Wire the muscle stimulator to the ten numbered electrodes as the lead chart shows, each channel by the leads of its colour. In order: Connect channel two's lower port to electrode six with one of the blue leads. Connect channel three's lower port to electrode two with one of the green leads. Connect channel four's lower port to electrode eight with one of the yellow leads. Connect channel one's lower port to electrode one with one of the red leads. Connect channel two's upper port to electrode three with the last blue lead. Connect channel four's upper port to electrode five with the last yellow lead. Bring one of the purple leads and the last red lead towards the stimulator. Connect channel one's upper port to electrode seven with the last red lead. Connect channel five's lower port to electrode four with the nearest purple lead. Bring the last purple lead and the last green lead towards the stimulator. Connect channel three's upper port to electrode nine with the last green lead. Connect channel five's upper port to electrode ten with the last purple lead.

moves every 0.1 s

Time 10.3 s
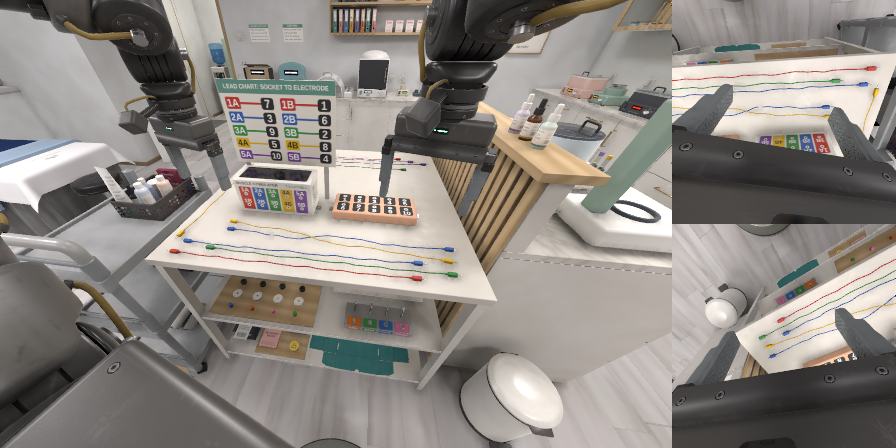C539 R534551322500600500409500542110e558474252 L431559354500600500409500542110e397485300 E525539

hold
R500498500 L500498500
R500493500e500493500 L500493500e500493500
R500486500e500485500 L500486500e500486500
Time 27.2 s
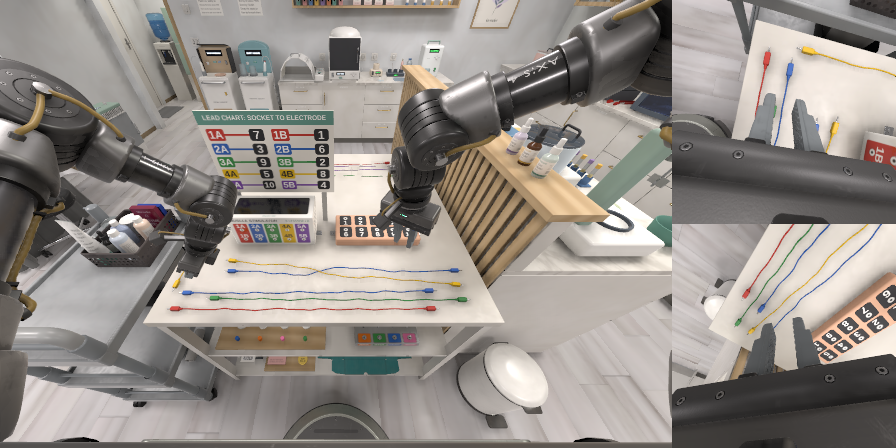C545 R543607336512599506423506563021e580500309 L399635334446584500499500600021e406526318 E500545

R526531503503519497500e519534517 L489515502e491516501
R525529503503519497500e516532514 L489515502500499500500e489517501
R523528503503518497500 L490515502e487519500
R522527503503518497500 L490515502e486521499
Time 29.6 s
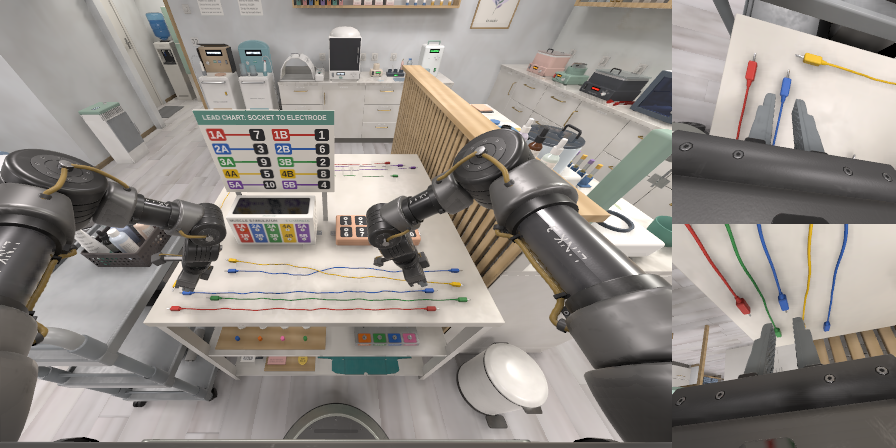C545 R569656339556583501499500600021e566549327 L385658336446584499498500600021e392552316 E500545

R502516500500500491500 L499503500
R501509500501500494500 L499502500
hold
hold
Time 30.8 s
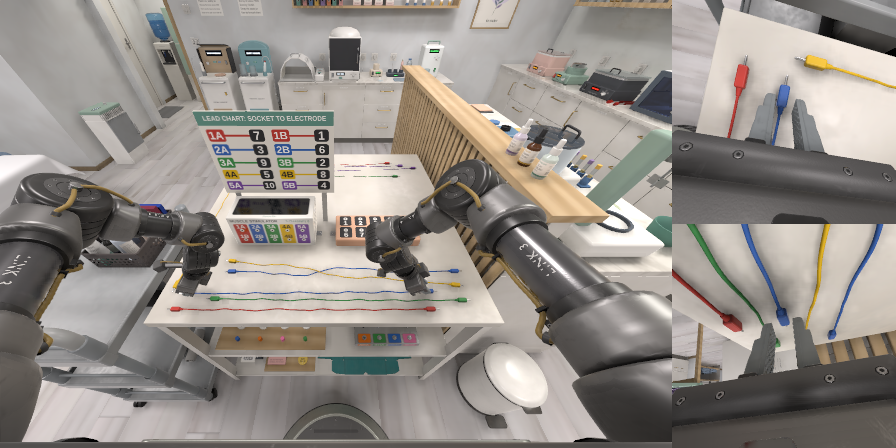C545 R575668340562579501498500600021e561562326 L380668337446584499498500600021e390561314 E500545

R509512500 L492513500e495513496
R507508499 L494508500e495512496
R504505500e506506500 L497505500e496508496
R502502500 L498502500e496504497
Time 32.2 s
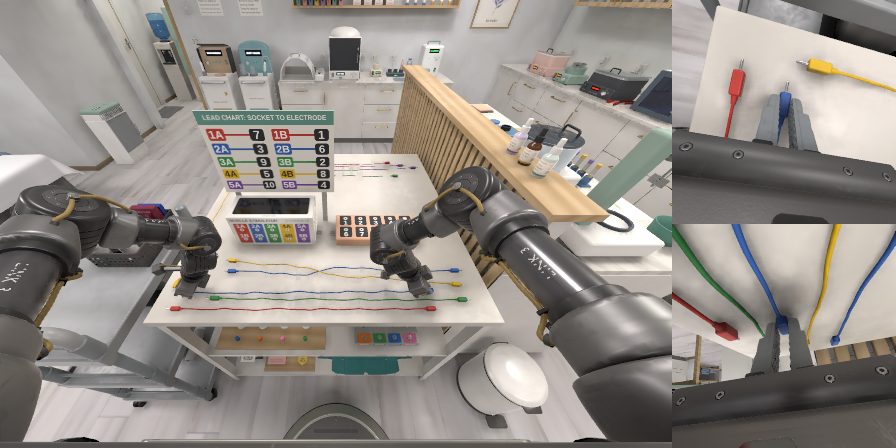C545 R577670340562579501498500600012e564565326 L377670337446584499498500600012e387565312 E500545

R494480503500501501500 L506483502500502500500
R489473506502503505500 L511478503500506500500
R485471510505505509500 L516475504500510501500
R482472514507507512500 L521475507500513500500
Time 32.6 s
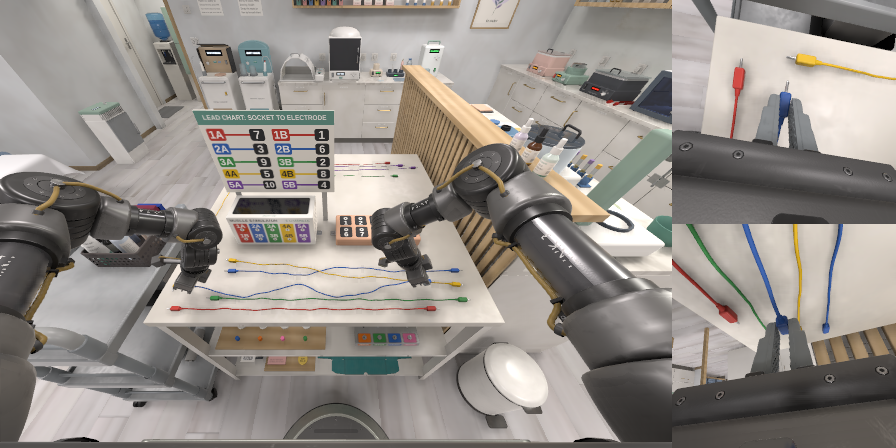C545 R572659343555584502503495600012e568555327 L383661339446584505509500600012e387560313 E500545

R479474518508508514500 L524477509500515500500
R478478519508509515500 L525481510500515500500
R477480521508509515500e514487498 L525484511500516501500e512486507
R476482521508508515500e518484497 L524488511500516500500e513488506
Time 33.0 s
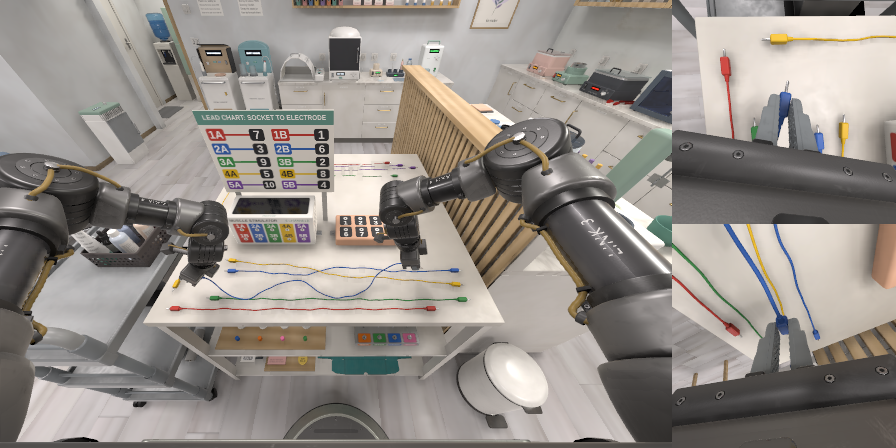C545 R563650351537593506518486597012e575545326 L393653343448584517531500595012e390553315 E500545

R476484521509508516500 L524490512500517500500
R476486521509508515500e523496496 L523492512500516500500
R476488521509508515500e520504497 L523494513500516500500
R476489522508509515500e518504497 L522496513500516500500
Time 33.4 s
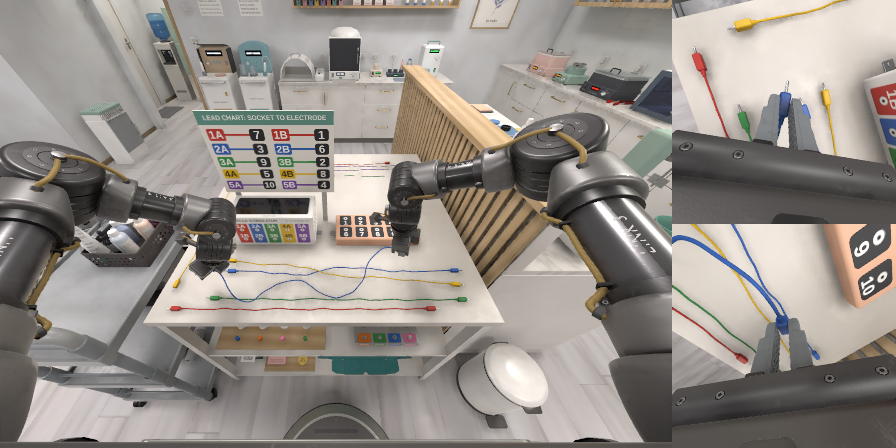C545 R552644360517597515533479592012e583543325 L402650348453584529552500585012e394550317 E500545

R476491522508509515500e515502497 L521498513500517500500
R475492522509509515500 L520499513500517500500
R475492521509508515500 L519500512500516499500
R476493521509508515500 L518501513500516499500e495505499
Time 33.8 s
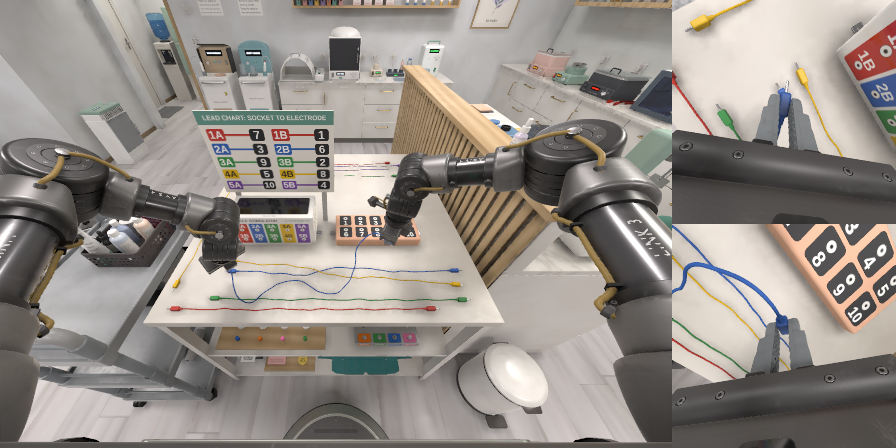C545 R542640369499597526549478584012e589544323 L411650354462584539571500570012e396549317 E500545

R476494522509508515500 L518502513500517500500e491510496
R475496522508508515500 L517504514501517500500e488514495
R475496522508508515500 L515505514501516500500e488515493
R476498522509509515500 L513506514500516500500e488513493
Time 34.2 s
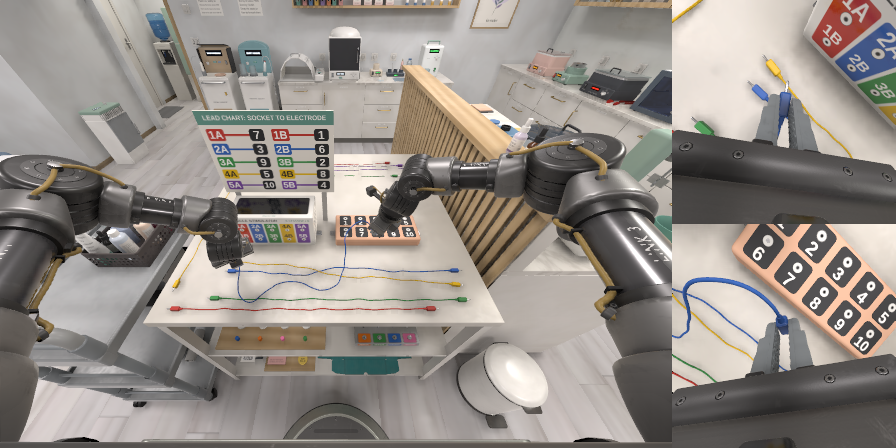C545 R532639378483591538563481575012e591549323 L418652360471584547586501551012e392554315 E500545

R476498522509508515500 L513507514500516499500e490507494
R476500522509508515500 L513508514500517499500
R477501522509508515500 L513509514500517500500
R477504521509509515500 L511510515500517500500e489510494
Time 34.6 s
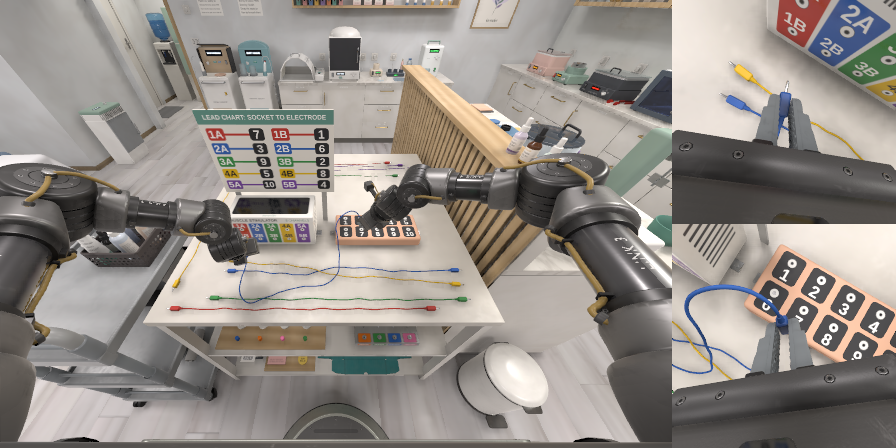C545 R522638388470580552576487564012e592556323 L423655366483584552596501529012e389556314 E500545

R477505521509509515500 L509511515500516499500e488515491
R477508519509508514500 L507511515500515499500e489514492
R479511518508507514500 L505511515501514499500e495510495
R482515515507506512500 L504510513501513500500
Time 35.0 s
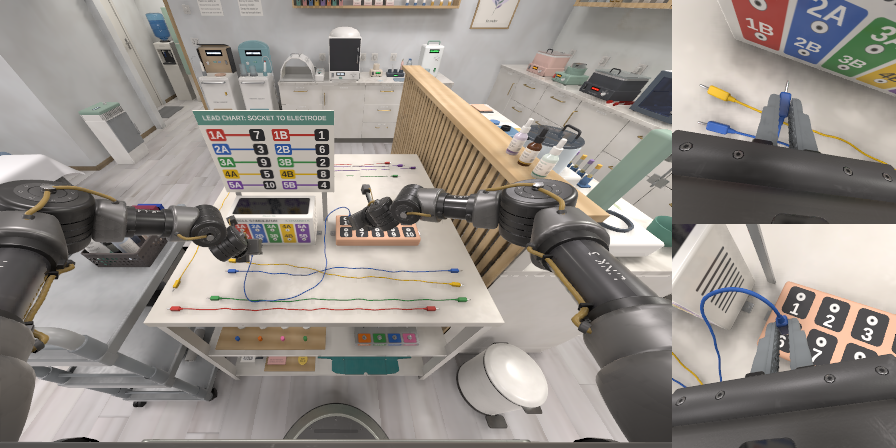C545 R513643396462567564584497554012e590568322 L426660372495584555600500509012e386562311 E500545

R487517512506505509500 L503509511500510500500
R491518507504503505500 L503507511500506500500
R494517503 L501505511
R497511501500500500500 L500503507
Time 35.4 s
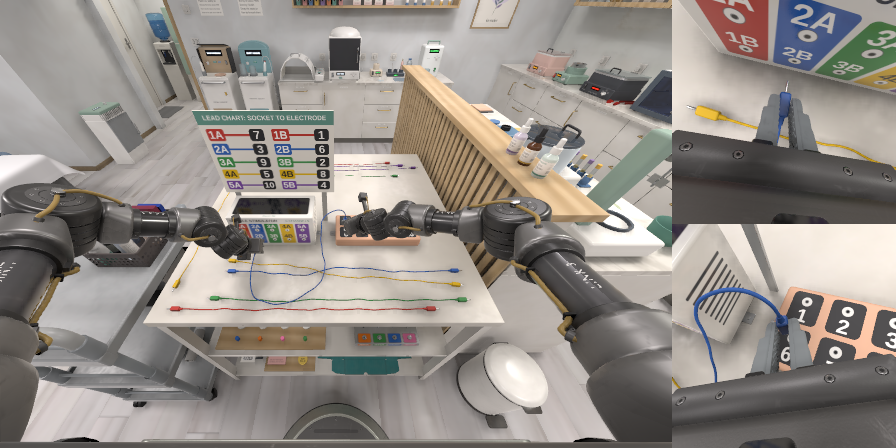C545 R509649399460561568586500551012e586577321 L426663377499584555600500501012e386564312 E500545

hold
hold
hold
hold
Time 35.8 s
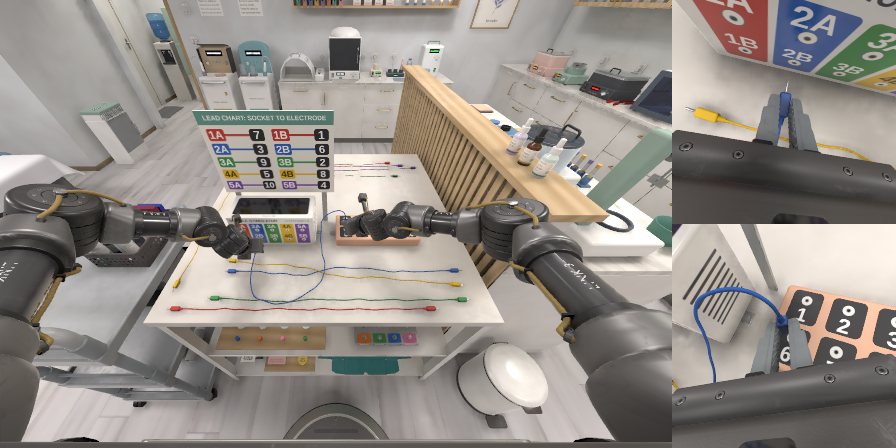C545 R509650399460562568586500550012e585578321 L426663377499584555600500501012e387564312 E500545

R502506501 L501500507
R503511502 L502500514500501500500
R503512502 L503500514
R501509501 L502500510
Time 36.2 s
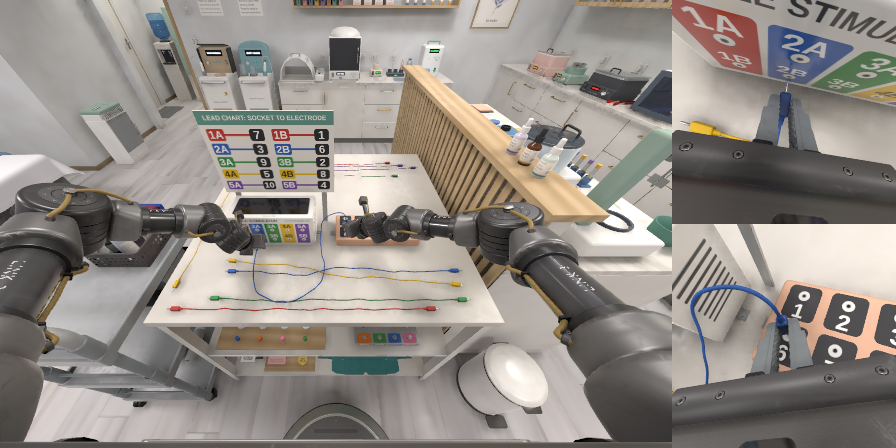C545 R510654400460562568586500551012e585580321 L427663382499584555600500500012e389565313 E500545

R500509500 L500500509
R499510499 L499499509
R500509499 L500499507
R500507500
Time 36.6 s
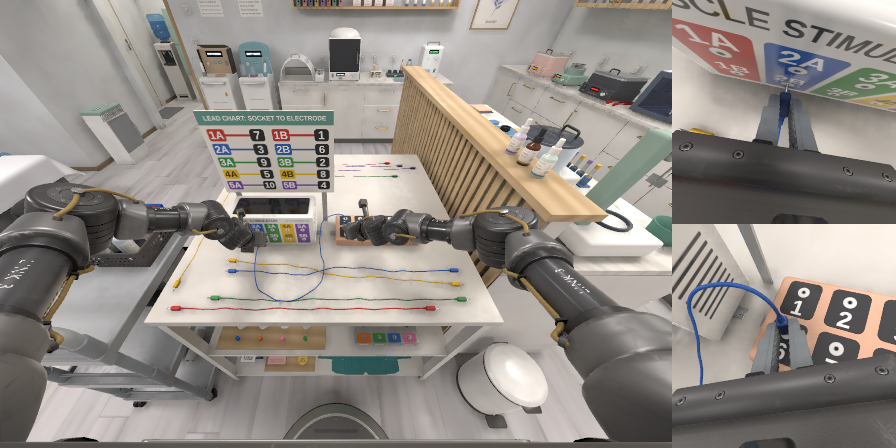C545 R510656400460561569586500550012e584582321 L427664385500584554600500500012e391565315 E500545

hold
hold
R500502500
R500504500 L500499503
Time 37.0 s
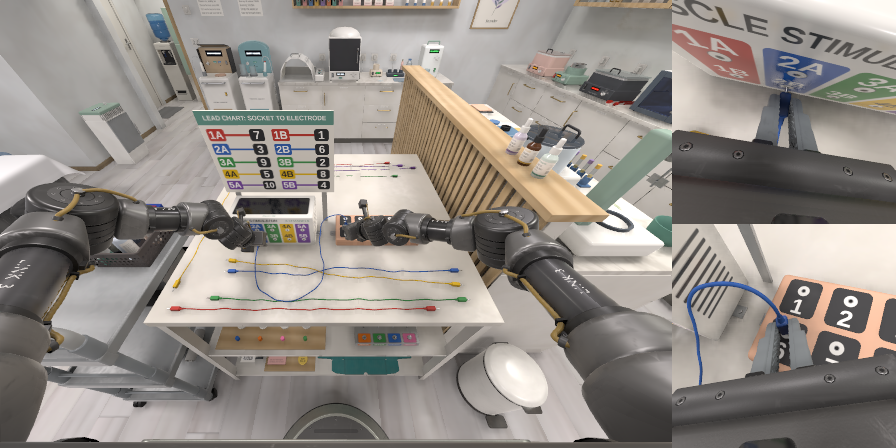C545 R510656400460561568586500550012e584582321 L427664385500584554600500500012e391565315 E500545

R500509500 L500499508
R500513500 L500500512
R500516500 L500500515
R500517500 L499500515
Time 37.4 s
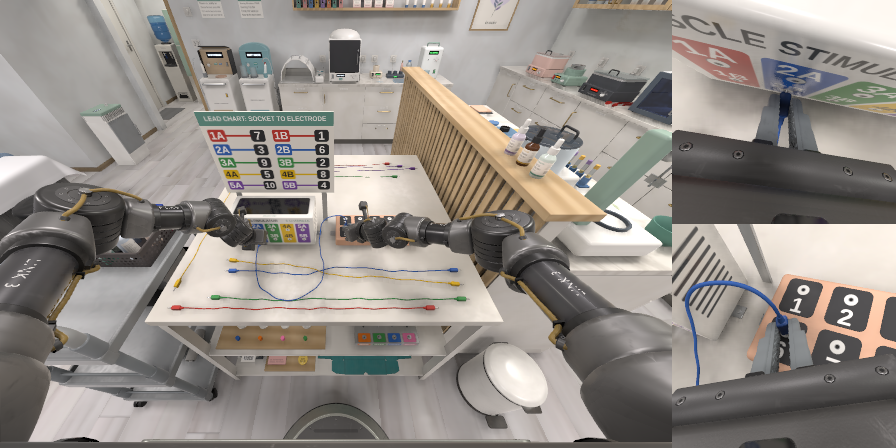C545 R510658401460560570587499550012e583584321 L427664388500585553600500500012e393566317 E500545

L499500514
hold
hold
R500505500 L499500504
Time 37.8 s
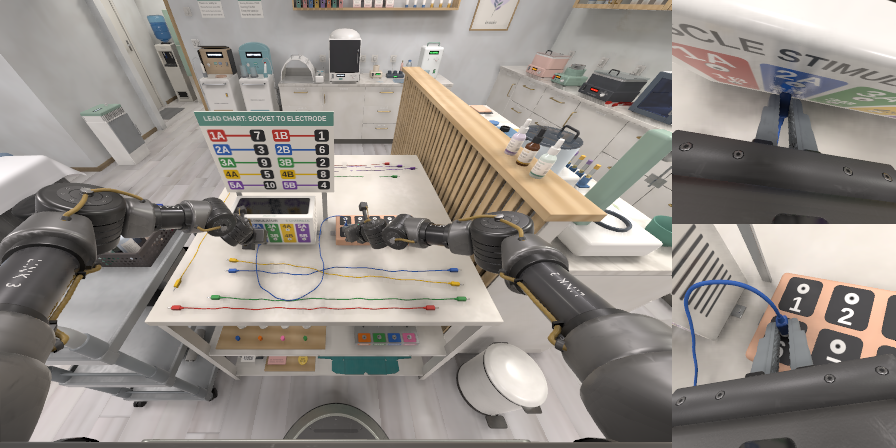C545 R510658401460559570587500550012e583585321 L427664388500585553600500500012e393566317 E500545

R500499500 L500500499
R500497500 L500499498
L500499498
hold
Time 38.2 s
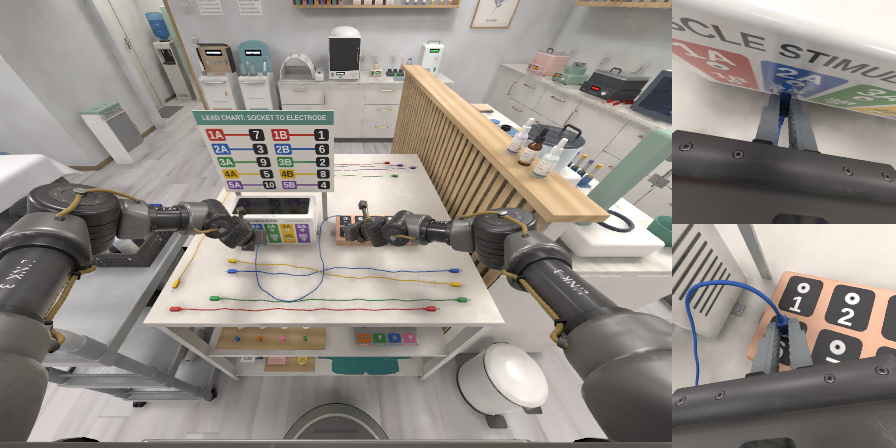C545 R510658399460562568586500551012e584583320 L427664386500584555600500500012e391566314 E500545

hold
R500497500501500500510 L500499498500500500510
R500497500501500500509 L500499498500500500509
hold
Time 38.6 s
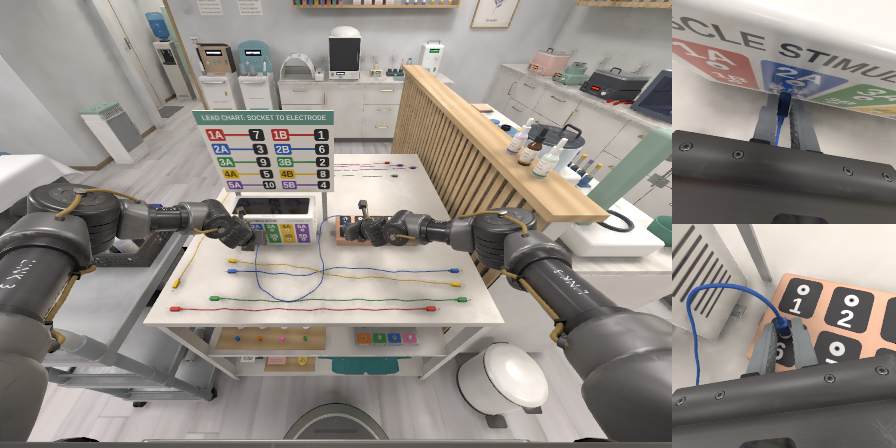C545 R510657400460562568586500551022e583583320 L427664386500584555600500500021e391566314 E500545

hold
hold
hold
R504499495 L500497497
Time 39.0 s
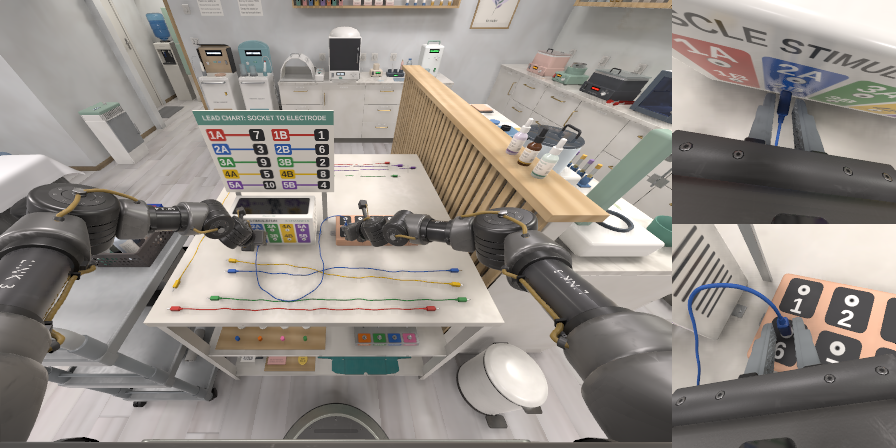C545 R510657400460562568586500551021e583583320 L427663386499584555600500500021e391566314 E500545

R510493487 L499490491
R519488478498499498500 L498483484500497500500
R526486471495496493500 L498481477500493500500e490485496
R530489468493494488500 L496483475500489500500e492487497
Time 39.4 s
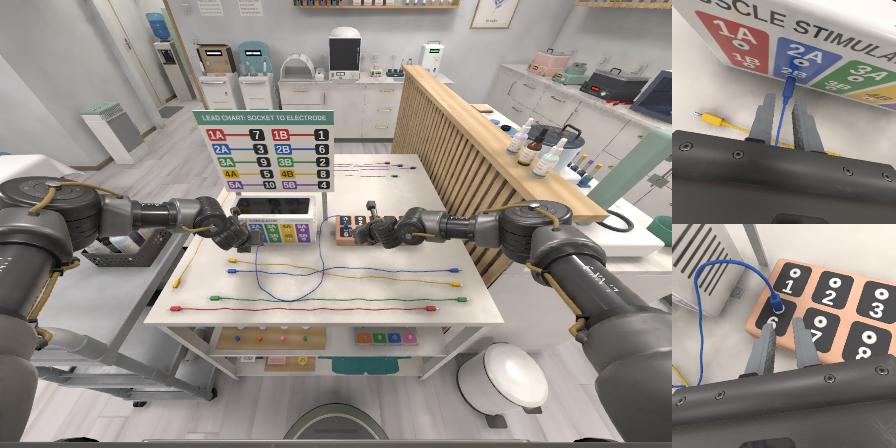C545 R519652390462567564584496554021e594577319 L426657379496584555600500507021e387561313 E500545

R532492468492492486500 L495488475500486500500e497492499
R532495470491492485500 L494491476500484500500e502495501
R532496472490492484500 L494492477499483500500e506495504
R531498472490492484500 L494493477499483500500
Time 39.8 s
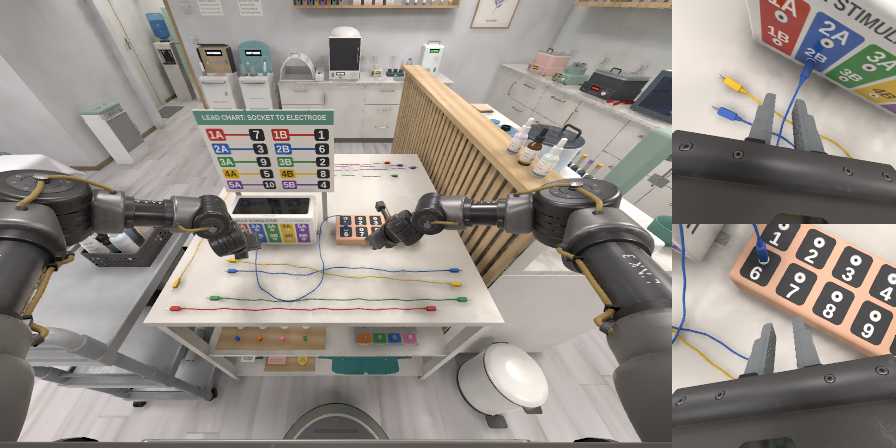C545 R532650378471581552576486564021e602565319 L424653368484584552596500529021e387558313 E500545

R531499472490491484500e504473501 L494495478500483500500
R531499472490492484500e503476501 L495496478500483500500
R531499474491492484500e500478501 L494497479500484500500
R531501474490492484500e497480502 L493498480499483501500
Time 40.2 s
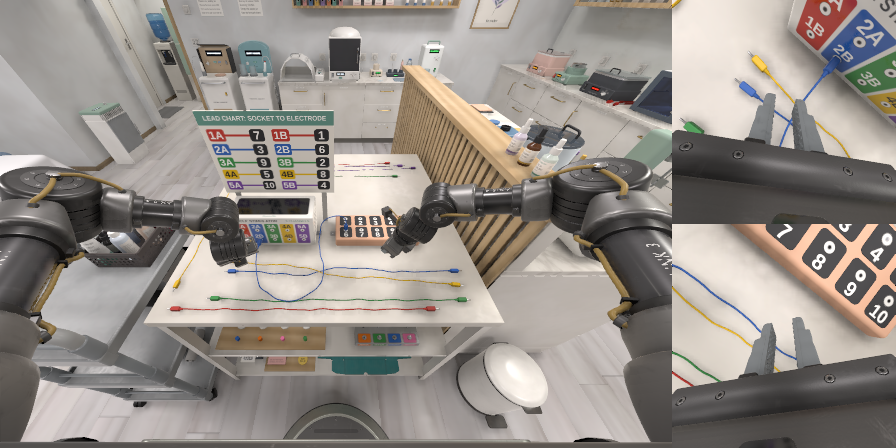C545 R545650367485591538563479575021e604556319 L421651359473584548586499551021e390558315 E500545

R530501475490492484500 L494499480499483501500
R529501476491492484500 L494500481500483500500e518493510
R529502476491492484500 L494500481500483500500e521489510
R529503476490492484500 L494499482500483501500e522489511
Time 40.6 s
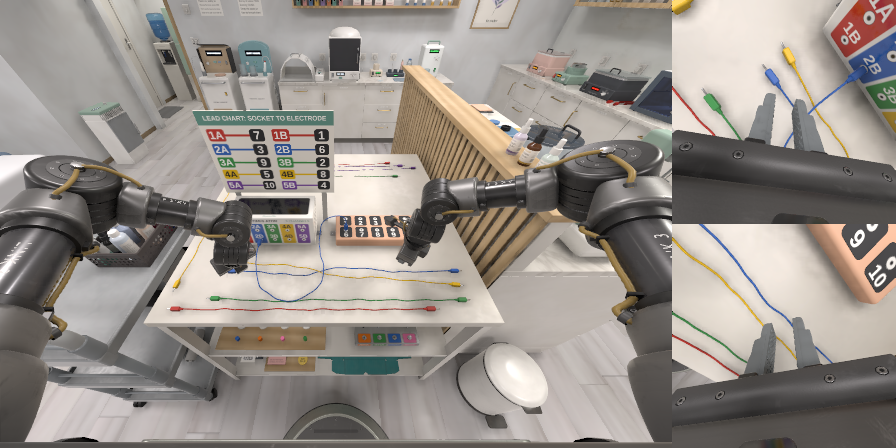C545 R557651356502597525549477584021e603550319 L419651351462584540571499570021e397555318 E500545

R529503477490492484500 L494501481499484501500e521491509
R528502478491492484500 L493501482499484500500e519489508
R528503478491492484500e492497503 L493502482500483500500e518490506
R527503479491492484500e484496506 L493502483500483500500e517492505
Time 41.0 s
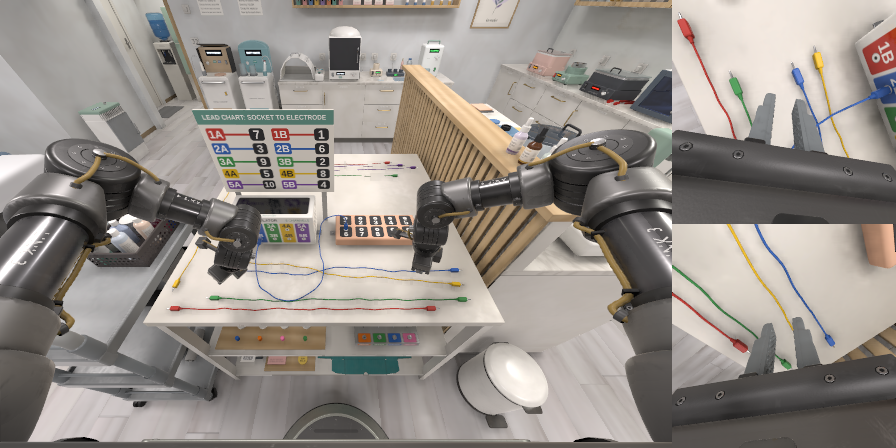C545 R569651347522597515534479592021e599547320 L416651344454584530553499585021e405551321 E500545

R526505479490492484500 L494503483499484500500e516494505
R526505480490492484500 L494504484499484500500e515493504
R525505481491492484500 L493504485500484500500e511496503
R525506481491492484500 L493505486500483500500
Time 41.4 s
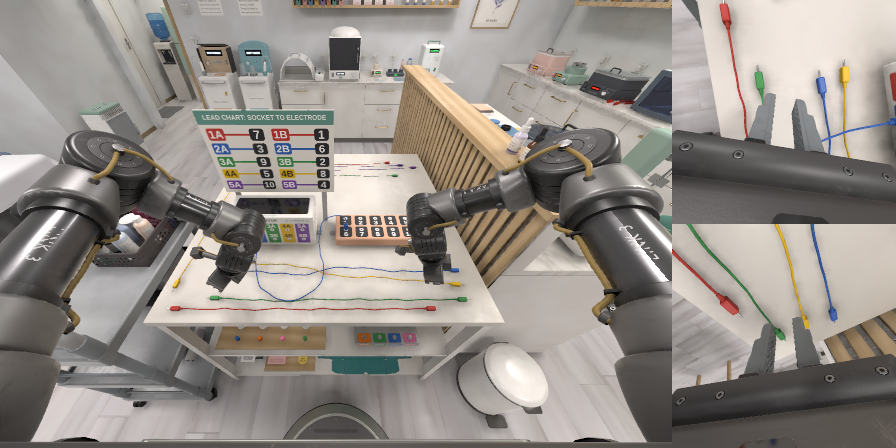C545 R580654339542591506518485597021e592548323 L413653337448584518532499595021e411549323 E500545

R523506483491492485500 L493506487499484500500
R522508485491492485500 L493508487499484500500
R520509487492492485500 L493509490500485500500
R517509490493493486500 L494509493500487500500
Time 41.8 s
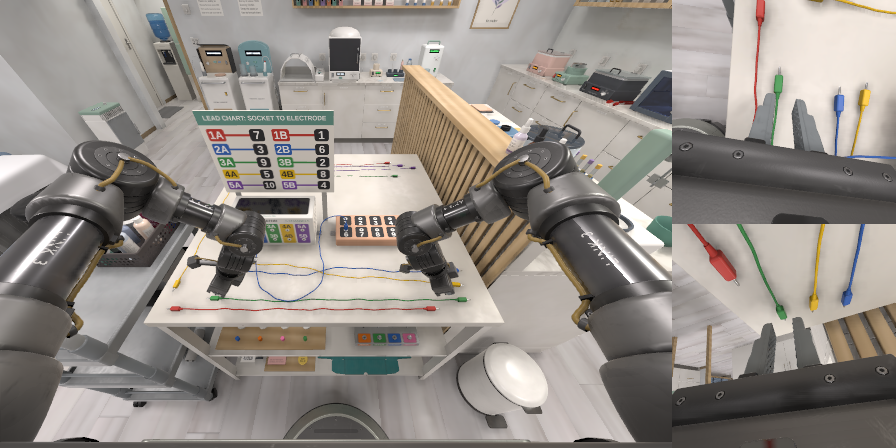C545 R589657333560580501505495600021e584554325 L410656333446584506510500600021e410552323 E500545

R512509493494494489500 L495509495500489500500
R507507497496496492500e481509502 L497507497500492500500
R503503499498498496500
hold
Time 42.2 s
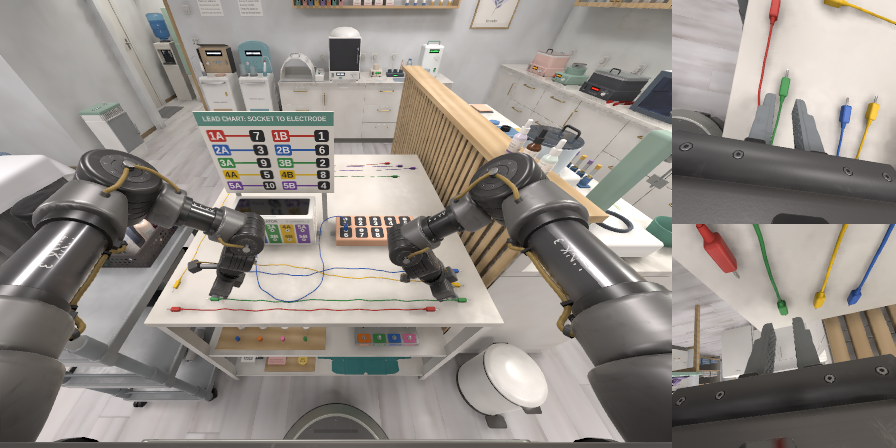C545 R591660332567574500499500600021e577559326 L409659332446584500500500600021e410556323 E500545

hold
hold
R509508499 L495509501
R516516499500501500500 L489518502
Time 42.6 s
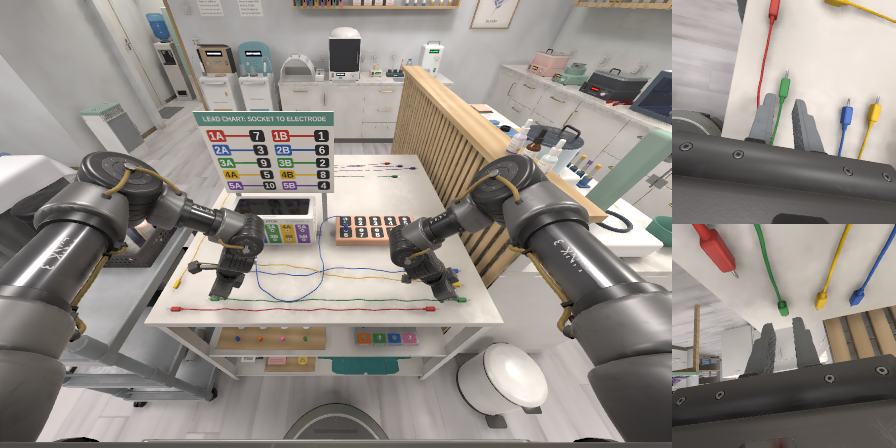C545 R594662332567574500500500600021e577559326 L408662332445584500501500600021e409557323 E500545

R519519499 L487521501
R517517501 L489519501
R515515500 L490516501
R511512499 L492512500
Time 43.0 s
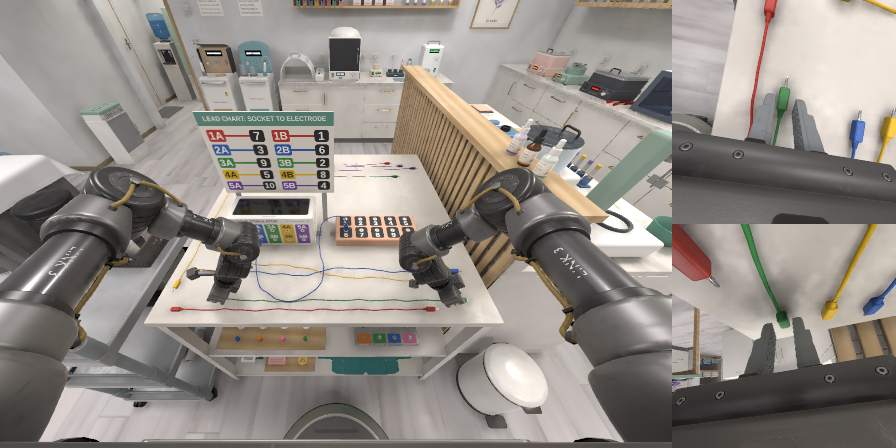C545 R600669332567574500500500600021e581565325 L403669333445584500501500600021e407563321 E500545

R507508499 L494508500
R505505499 L496506500
hold
R501501500
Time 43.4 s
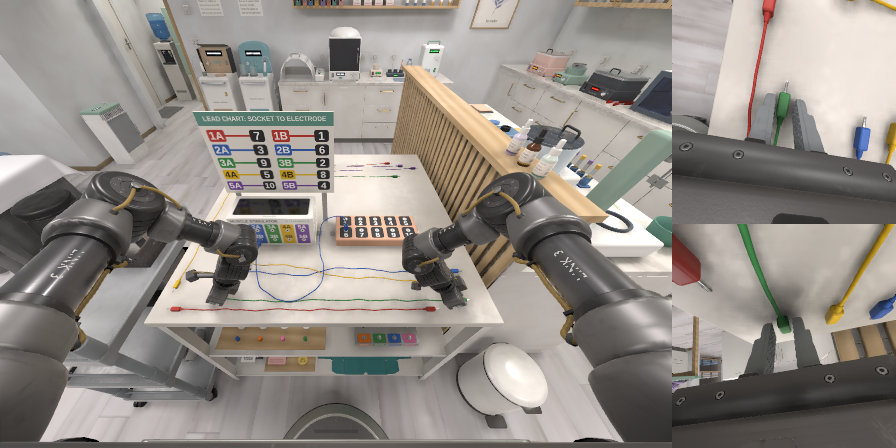C545 R602671332567574500500500600021e583567324 L402671333445584500501500600021e406565321 E500545

hold
R500500500500500500479 L500500500500500500479
hold
hold
hold
